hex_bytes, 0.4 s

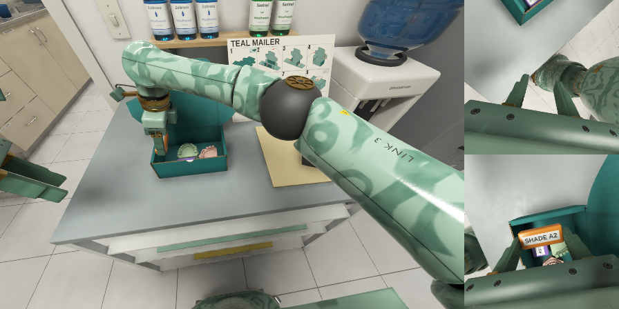R -202 348 342, -16 99 -4, -15 1 99, 69. L -308 258 144, 42 90 7, 68 -26 -68, 44. Base. Head -8 50. Camera 455, 0 77 64, 100 0 0

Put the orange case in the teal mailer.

791830B7B80080080067680080080080080080098A800800800800800
